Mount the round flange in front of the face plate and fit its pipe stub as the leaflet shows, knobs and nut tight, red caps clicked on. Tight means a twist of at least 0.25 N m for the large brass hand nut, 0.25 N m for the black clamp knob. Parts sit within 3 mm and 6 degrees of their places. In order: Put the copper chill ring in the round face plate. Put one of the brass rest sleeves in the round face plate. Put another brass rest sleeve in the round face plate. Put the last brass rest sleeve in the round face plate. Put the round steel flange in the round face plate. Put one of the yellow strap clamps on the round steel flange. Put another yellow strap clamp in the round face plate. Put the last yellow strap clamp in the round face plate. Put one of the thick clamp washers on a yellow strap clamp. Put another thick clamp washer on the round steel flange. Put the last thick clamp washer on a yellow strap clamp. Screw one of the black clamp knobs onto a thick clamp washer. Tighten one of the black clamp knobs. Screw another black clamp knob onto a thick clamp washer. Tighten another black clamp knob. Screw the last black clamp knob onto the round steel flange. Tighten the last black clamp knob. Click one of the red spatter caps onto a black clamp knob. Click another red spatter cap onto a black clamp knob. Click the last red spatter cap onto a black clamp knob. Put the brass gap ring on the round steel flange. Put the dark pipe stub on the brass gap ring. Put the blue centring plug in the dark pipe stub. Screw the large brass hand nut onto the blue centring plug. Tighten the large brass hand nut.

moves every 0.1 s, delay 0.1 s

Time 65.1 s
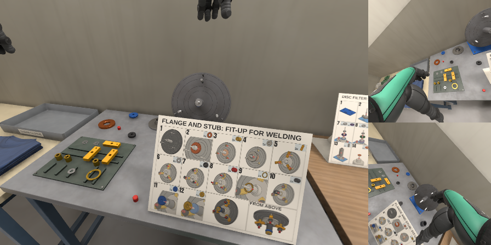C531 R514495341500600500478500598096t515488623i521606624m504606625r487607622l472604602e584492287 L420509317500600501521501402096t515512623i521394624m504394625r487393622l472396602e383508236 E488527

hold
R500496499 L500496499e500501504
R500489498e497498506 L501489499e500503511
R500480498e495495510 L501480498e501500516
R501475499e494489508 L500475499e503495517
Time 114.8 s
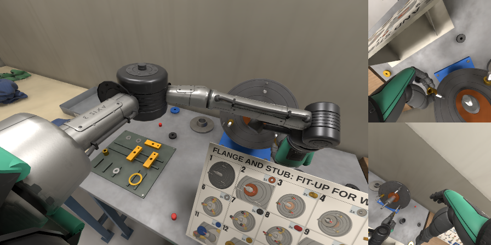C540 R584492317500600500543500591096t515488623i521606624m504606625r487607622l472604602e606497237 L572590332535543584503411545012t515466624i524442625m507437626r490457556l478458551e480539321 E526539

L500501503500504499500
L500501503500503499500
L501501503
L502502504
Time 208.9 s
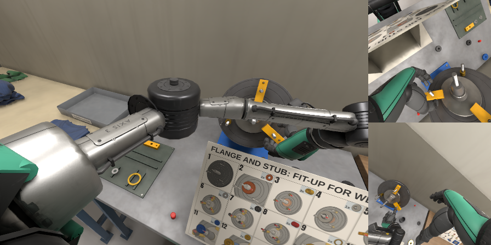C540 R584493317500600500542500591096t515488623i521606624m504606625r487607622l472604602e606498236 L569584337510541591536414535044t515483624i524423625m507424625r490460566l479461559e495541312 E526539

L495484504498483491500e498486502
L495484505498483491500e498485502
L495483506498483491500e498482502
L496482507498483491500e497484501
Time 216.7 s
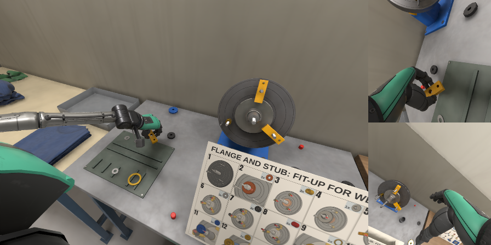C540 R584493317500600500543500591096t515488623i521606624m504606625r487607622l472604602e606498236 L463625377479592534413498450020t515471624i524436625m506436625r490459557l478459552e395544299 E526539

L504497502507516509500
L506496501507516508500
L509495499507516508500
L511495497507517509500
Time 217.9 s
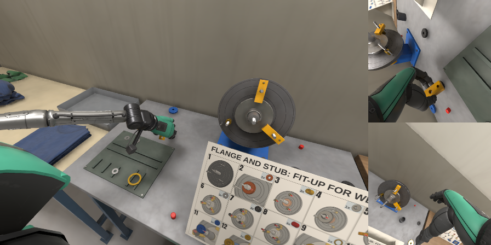C540 R584493317500600500543500590096t515488623i521606624m504606625r487607622l472604602e606498236 L480616373487567573407467513020t515471624i524436625m506436625r490458556l478458551e398544303 E526539

L529484485507516508500
L530484483507516508500
L532483482507516509500
L533483481506516509500
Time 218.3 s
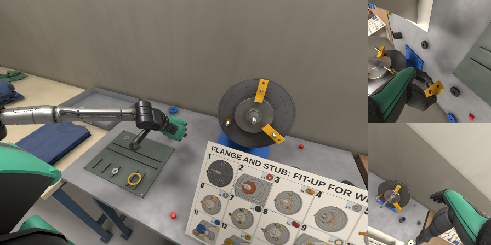C540 R584493317500600500543500591096t515488623i521606624m504606625r487607622l472604602e606497236 L492609367497558581417453530020t515471624i524436625m506436625r490458556l478458551e402544307 E526539

L534481481506517509500
L535481481507517509500
L535482481507516509500
L535482482507516508500
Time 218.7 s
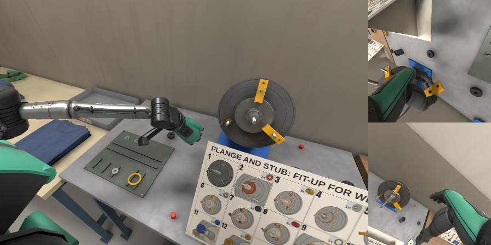C540 R584493317500600500543500591096t515488623i521606624m504606625r487607622l472604602e606497236 L505603360508552585431441542020t515471624i524436625m506436625r490458556l478458551e408544312 E526539

L535482483507516508500
L534483484507516509500e529493517
L533485486506516509500
L532486489506516508500
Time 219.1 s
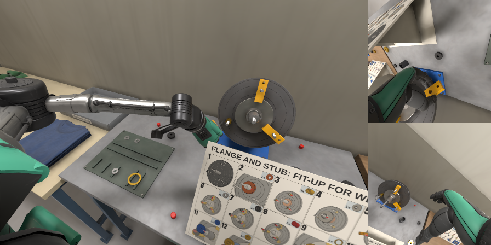C540 R584492317500600500543500591096t515488623i521606624m504606625r487607622l472604602e606497236 L522594352523544587453427550020t515471624i524436625m506436625r490458556l478458551e421542320 E526539

L528489494505513507500t502468487r499499500
L521493498504510505500
L513498503503506503500
L508501506502503501500
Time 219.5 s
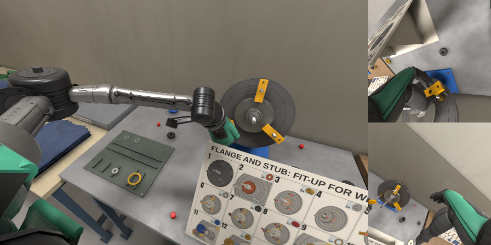C540 R584492317500600500543500591096t515488623i521606624m504606625r487607622l472604602e606497236 L533591350534541584469420552020t514471624i524436625m506436625r489457556l478458551e430541323 E526539

L504502505
L501501502500501500500
hold
L500499500
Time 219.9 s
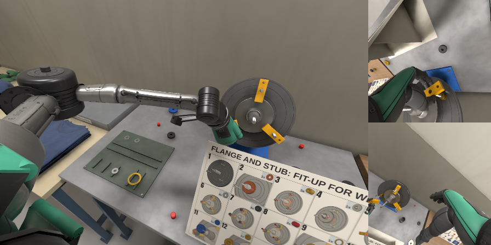C540 R584492317500600500543500591096t515488623i521606624m504606625r487607622l472604602e606497236 L535591352536540584470419551020t514471624i524436625m506436625r489457556l478458551e431541324 E526539

hold
hold
L500500502500501499500
L500500504499501498500
L500500504499501497500
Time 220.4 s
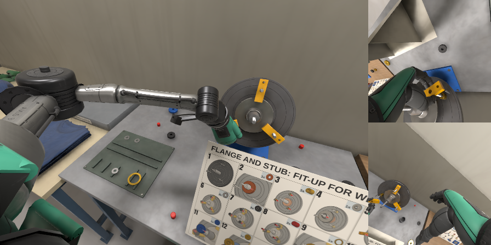C540 R584492317500600500543500591096t515488623i521606624m504606625r487607622l472604602e606497236 L535591353537540584470420552020t514471624i524436625m506436625r489457556l478458551e431541324 E526539

L501500503499501498500
L501500503
L502501504
L502502505
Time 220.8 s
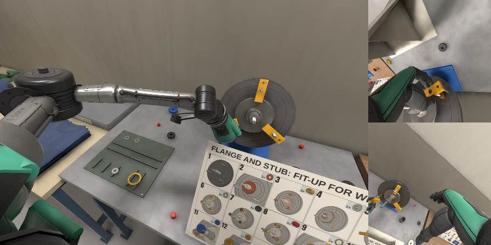C540 R584492317500600500543500591096t515488623i521606624m504606625r487607622l472604602e606497236 L536592355539540583469421553020t514471624i524436625m506436625r489457556l478458551e430542323 E526539

L502502504
L502500502
L501500501
hold
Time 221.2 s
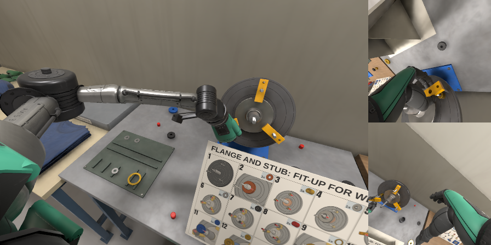C540 R584492317500600500543500591096t515488623i521606624m504606625r487607622l472604602e606497236 L537593356539540583469421553020t514471624i524436625m506436625r489457556l478458551e431542324 E526539

L500499500
hold
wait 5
L503502505
L506505511
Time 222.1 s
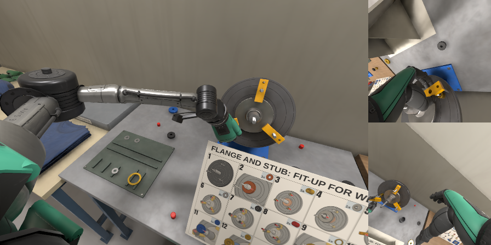C540 R584492317500600500543500591096t515488623i521606624m504606625r487607622l472604602e606497237 L537593357539540583469421553020t514471624i524436625m506436625r489457556l478458551e432542324 E526539

L507507516
L507508516
L506507514
L504505510
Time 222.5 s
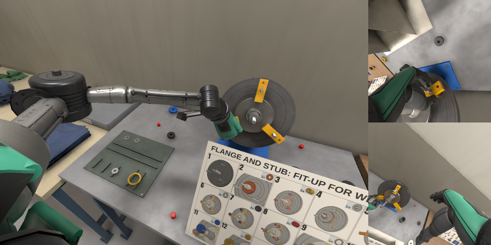C540 R584492317500600500543500591096t515488623i521606624m504606625r487607622l472604602e606497236 L540596363539541583469421553020t514471624i524436625m506436625r489457556l478458551e435544324 E526539

L503503506
L502501504
L501500502
hold
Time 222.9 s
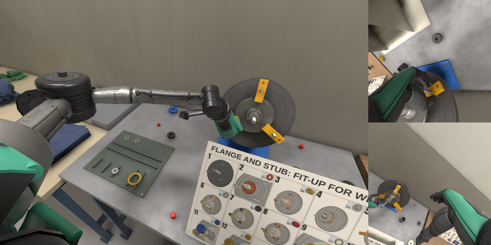C540 R584492317500600500543500591096t515488623i521606624m504606625r487607622l472604602e606497237 L541598365539541583469421553020t514471624i524436625m506436625r489457556l478458551e437544325 E526539

Lt504468487i497516494m500517492
hold
Lt503476492i498512496m499513495
Lt501491498i500504499m499504499
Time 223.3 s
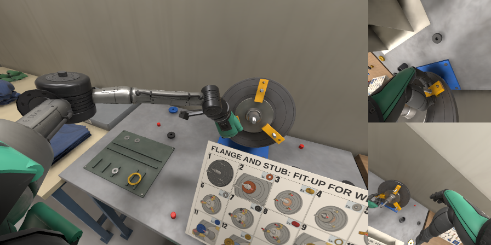C540 R584492317500600500543500591096t515488623i521606624m504606625r487607622l472604602e606497237 L541598365539540583469421553020t515471624i523436625m507436625r489457556l478458551e437544325 E526539

Lt499500500i501500500m499500500
Lt499501500i501499500m500499500
Lt500501500i500498500m500498500
Lt500502500i500498500m500498500
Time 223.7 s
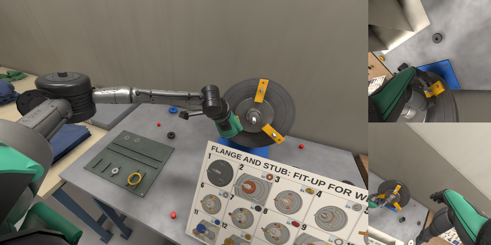C540 R584492317500600500543500591096t515488623i521606624m504606625r487607622l472604602e606497237 L541597366539540583469421553025t515473624i524434625m506434625r489457556l478458551e437544325 E526539

Lt500506500i500495500m500495500r500501501l500501501
L500500500t500509500i500490500m499490500r500500503l500500503
Lt500507500m500492500r500501504l500501504
Li500497500m500496500r501503505l501502505
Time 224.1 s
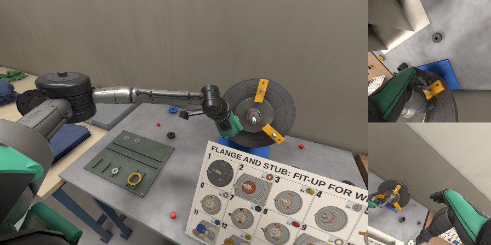C540 R584492317500600500543500591096t515488623i521606624m504606625r487607622l472604602e606497236 L541597366539540583469421553042t514481624i524424625m506424626r490458559l478458554e437544325 E526539

Lr501502504
Lt501500500m500501500r500502503
L499499498r500500502l500500502
L495494490r500500502
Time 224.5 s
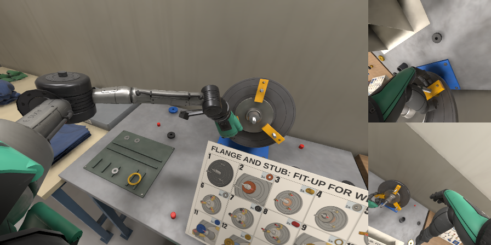C540 R584492317500600500543500591096t515488623i521606624m504606625r487607622l472604602e606497236 L541598365539540583469421553043t515482624i524425625m506425626r490461564l478460558e437544325 E526539

L491490481
L490488478r500500502
L491490481r500499501l501501501
L495494489
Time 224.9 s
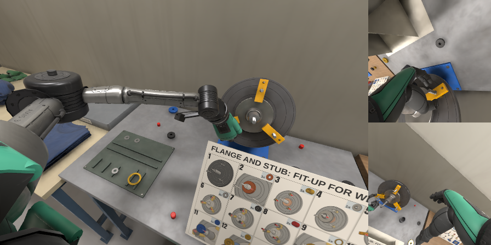C540 R584492317500600500543500591096t515488623i521606624m504606625r487607622l472604602e606497237 L537593358539540583469421553042t515482624i524425625m506425626r490460566l478460559e432543324 E526539

hold
hold
hold
hold
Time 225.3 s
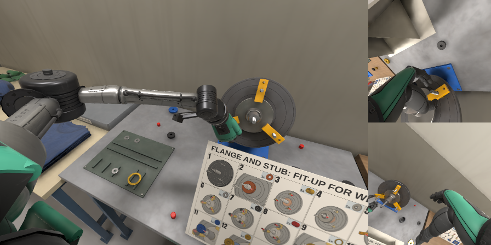C540 R584492317500600500543500591096t515488623i521606624m504606625r487607622l472604602e606497236 L537593357539540583469421553042t515482624i524425625m506425626r490460566l479461560e431543324 E526539

hold
Lt500501500i500498500
Lt500507501i498491502m499510495
Lt500518501i496481501m499523480
Lt500525499i495475499m500529461
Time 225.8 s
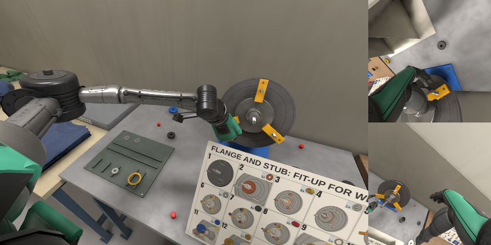C540 R584492317500600500543500591096t515488623i521606624m504606625r487607622l472604602e606497237 L537593357539540583469421553047t515486625i523418627m506432622r490460566l479461560e432543324 E526539

Lt500522498i494480497m501519458
Li495490497m501506474
Lm501501490
Lm500500497
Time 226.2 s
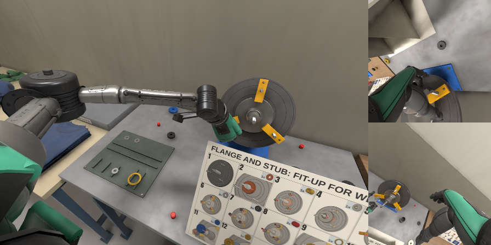C540 R584492317500600500543500591096t515488623i521606624m504606625r487607622l472604602e606497237 L537593357539540583469421553071t515511623i516395624m506456577r490460566l479461560e432543324 E526539

Lm500500498
hold
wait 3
L496500498497497498500t500492502i500509502
L491501497494492497500t500486502i500515502e493498498
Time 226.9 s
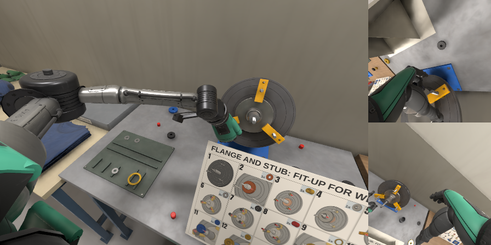C540 R584492317500600500543500591096t515488623i521606624m504606625r487607622l472604602e606497237 L536593357538541583468422554069t515510624i515397624m506456575r490460566l479461560e431543324 E526539

L485505499491488496500t500486499i500516497e490498497
L480509503490486495500t500490496i500511492
L477513506489486495500t500492490i500510484
L476513508489485495500t501489484i501510486
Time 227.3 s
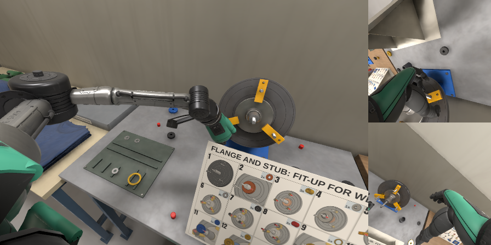C540 R584493317500600500543500590096t515488623i521606624m504606625r487607622l472604602e606498237 L528597357525551582452432556041t515493620i515417616m506456575r490460566l479461560e425544322 E526539

L475513509489485495500t501490487i501510492
L475514509489485495500t500491492i500504498
L474515509489486496500t500497497i501503499
L474516510489486496500t500496499i500502500
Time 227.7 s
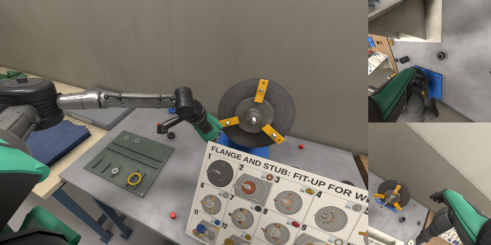C540 R584492317500600500543500591096t515488623i521606624m504606625r487607622l472604602e606497236 L517604361512563577436446554026t516482607i516426608m506456575r490460566l479461560e418545318 E526539

L473515511489485495500t500497499i501504499m500500499
L472515511489485495500t500499500i500501500m500501500
L470514510489485495500t500499500i500503499
L469514511489485495500i499499500
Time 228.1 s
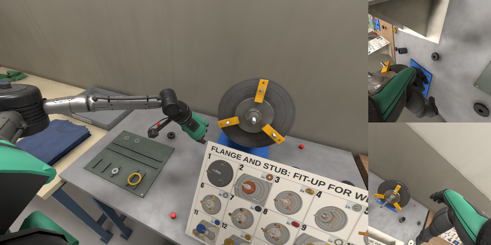C540 R584492317500600500543500591096t515488623i521606624m504606625r487607622l472604602e606497236 L505610365501574567422459547022t516479606i517429607m506457574r490460566l479461560e412546314 E526539

L467514511489486495500
L466514512489486495500i500498501m500499500
L464513512489485495500
L462513512489485495500
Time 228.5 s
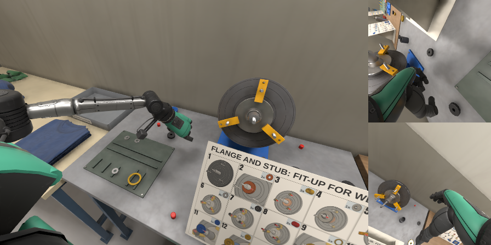C540 R584492317500600500543500591096t515488623i521606624m504606625r487607622l472604602e606497237 L492616369495583556412471536022t516479606i517428608m506457574r490460566l479461560e407546311 E526539

L459513512489486495500
L457512514489486494500
L455512514489485494500
L454512513489485495500e492496493
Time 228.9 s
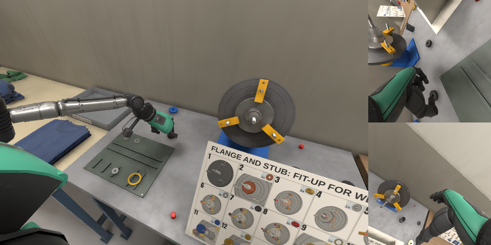C540 R584492317500600500543500591096t515488623i521606624m504606625r487607622l472604602e606497236 L472623374492592538403484518022t516479606i517428608m506456575r490460566l479461560e400546305 E526539

L454511513489486495500
L454511514489486495500
L457512512489485495500
L461512511489485495500
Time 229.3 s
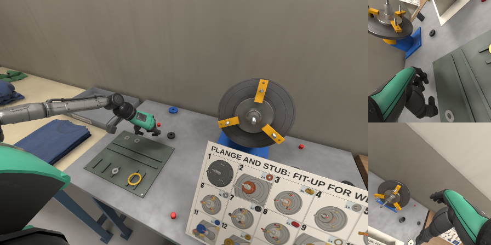C540 R584493317500600500543500590096t515488623i521606624m504606625r487607622l472604602e606498236 L453628379493598521400493499022t516479606i517428608m506456575r490460566l479461560e399546303 E526539

L466512510489486495500
L473511509490487495500
L481509506492489496500
L489508503494491498500
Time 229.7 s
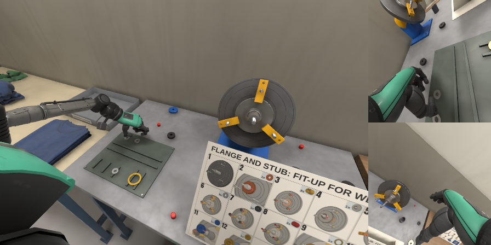C540 R584493317500600500543500590096t515488623i521606624m504606625r487607622l472604602e606498236 L442633382498600505402499481022t516479606i517428608m506456575r490460566l479461560e401549305 E526539

L495506502496494499500
L498506501497497499500
L500504500
L500502500500499500500
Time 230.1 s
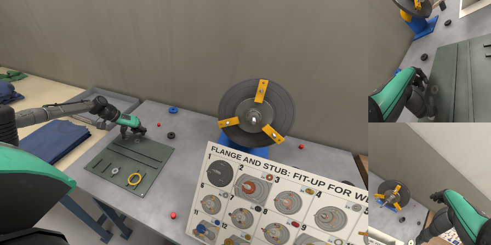C540 R584493317500600500543500591096t515488623i521606624m504606625r487607622l472604602e606498236 L440635382500600501403500475022t516479606i517428608m506456575r490460566l479461560e402551306 E526539

L500500500
hold
hold
hold
L503505499
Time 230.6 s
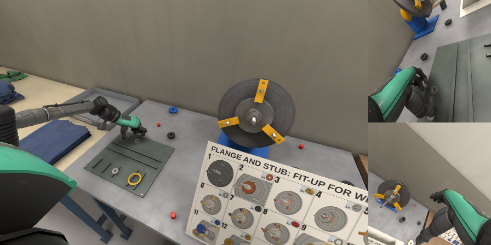C540 R584493317500600500543500591096t515488623i521606624m504606625r487607622l472604602e606498237 L440635382500600501403500474022t516479606i517428608m506456575r490460566l479461560e402551306 E526539

L505510498500500499500
L504513499
L501513500
L500510499
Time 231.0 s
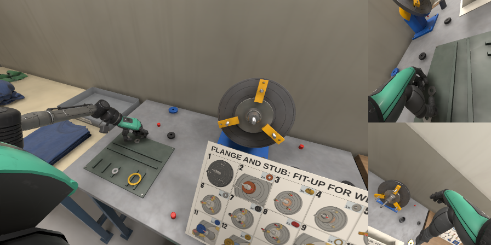C540 R584493317500600500543500591096t515488623i521606624m504606625r487607622l472604602e606498236 L442640382501600501403501474022t516479606i517428608m506456575r490460566l479461560e404554306 E526539

L500505500
hold
hold
Li499499500
hold
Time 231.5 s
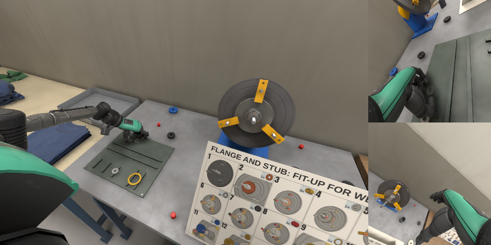C540 R584493317500600500543500591096t515488623i521606624m504606625r487607622l472604602e606498237 L442641382501600501403501474022t516479606i517428607m506456575r490460566l479461560e404554307 E526539

Lt501497500i500502500
Lt501495500i500504501
hold
Li501504501
Lt500498500i500505500
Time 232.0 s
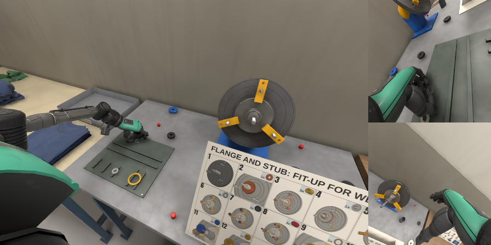C540 R584493317500600500543500591096t515488623i521606624m504606625r487607622l472604602e606498237 L442641382501600501403501474015t517474606i517432607m506456575r490460566l479461560e404554307 E526539

Li500505500
L499501499t500498500i500504500
Lt500497501i500504501
Lt501500500i500501500
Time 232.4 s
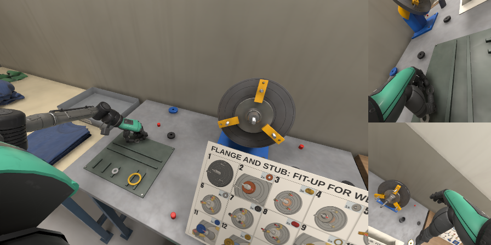C540 R584493317500600500543500591096t515488623i521606624m504606625r487607622l472604602e606498237 L442641382501600501403501474011t517472607i518436608m506456574r490460566l479461560e404554307 E526539

Lt501498498i501503498m500500498r500500498l500500498
Lm500500497r500500497
Lt500496499i500504499m500500497l500500497
Lt500496499i500505499m500500497r500500497
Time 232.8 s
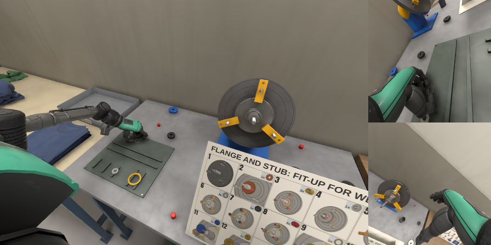C540 R584493317500600500543500591096t515488623i521606624m504606625r487607622l472604602e606498237 L442641382501600501403501474011t518472606i518436607m506456572r490460563l479461557e404554307 E526539

Lt500495499i501506499m500500497r500500497l501499498
Lt500495498i501507498m500500497r500500497l501499498
hold
L500498499t500493497i501508497m500500497r500499497l500500498
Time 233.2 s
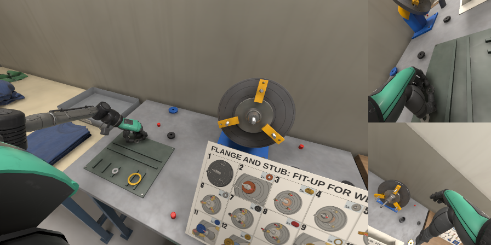C540 R584493317500600500543500591096t515488623i521606624m504606625r487607622l472604602e606498237 L442641382501600501403501474011t517472607i518436608m506456568r491460560l479460555e404554307 E526539

L500494499
L501490500501501500500m500500497l500500498
L502487499503503500500m500500497r499499498l500499498
L509484496507505500500
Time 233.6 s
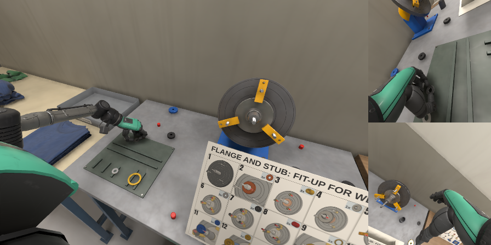C540 R584493317500600500543500591096t515488623i521606624m504606625r487607622l472604602e606498236 L442638382500600503403501476011t517472607i518436608m506456564r490459557l479460552e402552305 E526539

L517482492511507500500
L529480488514509501500m500499499r500499499l500499499
L538479484515510501500
L545480482515510500500
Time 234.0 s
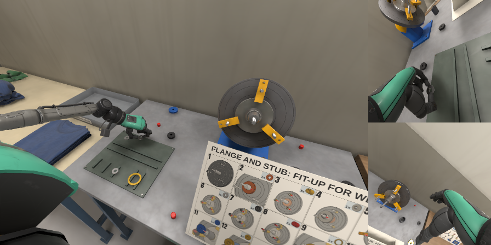C540 R584493317500600500543500591096t515488623i521606624m504606625r487607622l472604602e606498237 L453630378500598522401503488011t517472607i518436608m506455563r490458556l478458551e396547300 E526539

L547481482514510500500
L548482482514509500500e497492498
L548483482513509500500
L548483481513509500500
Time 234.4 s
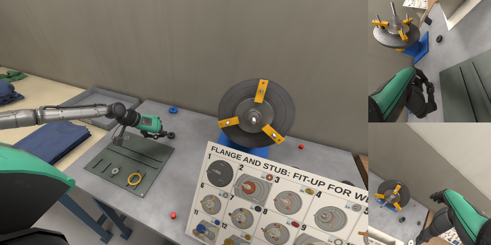C540 R584493317500600500543500591096t515488623i521606624m504606625r487607622l472604602e606498237 L473622371504591541400503503011t517472607i518436608m506455563r490457556l478458551e395544299 E526539

L548483481513509500500
L548481483514509500500
L548480483515510500500
L546480483516510500500
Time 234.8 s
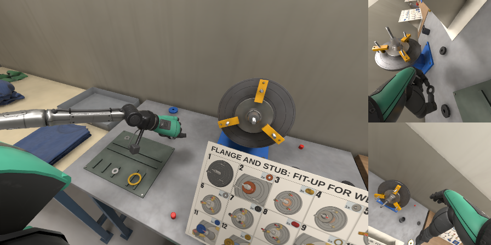C540 R584493317500600500543500591096t515488623i521606624m504606625r487607622l472604602e606498237 L494614365510581557401501517011t517471607i518436608m506455563r490457556l478458551e398545302 E526539

L545479484516511500500
L543479485515511500500
L542478486516510500500
L540478487516510500500e517508513
